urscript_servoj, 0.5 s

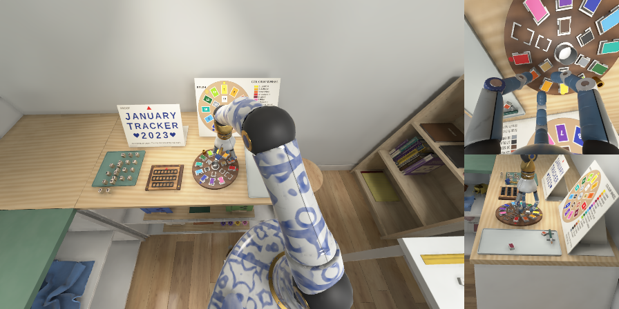R joints -50 45 -5 87 5 49 -24, 420 384 66, -1 -1 -100, 38 92 -1, 35, tips 0 -26 146, 22 13 146, -22 13 146. Torso joints 532. Base. Camera 6 179 745, 52 22 -82, 39 -92 0
servoj([-0.8775, 0.7850, -0.0877, 1.5143, 0.0813, 0.8587, -0.4160])
rq_move(192)
set_thumb([0.000, -0.026, 0.146])
set_index([0.022, 0.013, 0.146])
set_middle([-0.022, 0.013, 0.146])
set_torso([0.532])
set_base([0.000, 0.000, 0.0000])

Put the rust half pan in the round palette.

servoj([-0.6550, 0.8691, -0.1124, 1.3681, 0.1068, 0.9224, -0.5067])
rq_move(191)
set_thumb([0.000, -0.025, 0.146])
set_index([0.022, 0.012, 0.146])
set_base([0.000, 0.000, 0.0001])
